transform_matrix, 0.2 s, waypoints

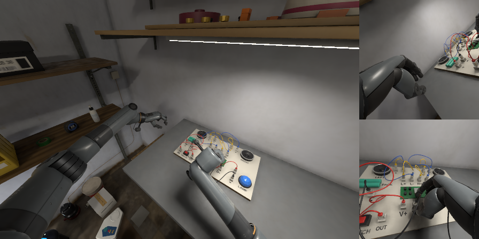R 538 -160 915, 35 19 -92, 42 -91 -3, 13, tips 17 26 124, 25 66 125, 6 45 78, -13 40 67. L 752 112 981, 25 -43 -87, -42 76 -49, 22, tips 17 -28 123, 25 -66 125, 6 -66 124, -13 -40 66. Base. Head 0 36. Camera 138 0 1472, 81 0 -59, 0 -100 0
right matrix: 0.837 0.423 0.347 0.538 0.379 -0.905 0.191 -0.160 0.395 -0.029 -0.918 0.915; gripper: 0.013; thumb: 0.017 0.026 0.124; index: 0.025 0.066 0.125; middle: 0.006 0.045 0.078; ring: -0.013 0.040 0.067
left matrix: -0.872 -0.421 0.248 0.752 -0.489 0.760 -0.428 0.112 -0.009 -0.495 -0.869 0.981; gripper: 0.022; thumb: 0.017 -0.028 0.123; index: 0.025 -0.066 0.125; middle: 0.006 -0.066 0.124; ring: -0.013 -0.040 0.066
base: 0.000 0.000 0.000
head: 0.002 0.629

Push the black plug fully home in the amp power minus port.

right matrix: 0.841 0.418 0.342 0.537 0.374 -0.908 0.190 -0.161 0.390 -0.032 -0.920 0.930; gripper: 0.014; thumb: 0.017 0.025 0.124; middle: 0.006 0.044 0.076; ring: -0.013 0.041 0.067
left matrix: -0.872 -0.421 0.249 0.753 -0.489 0.760 -0.428 0.112 -0.009 -0.495 -0.869 0.982; index: 0.025 -0.067 0.125; middle: 0.006 -0.065 0.124
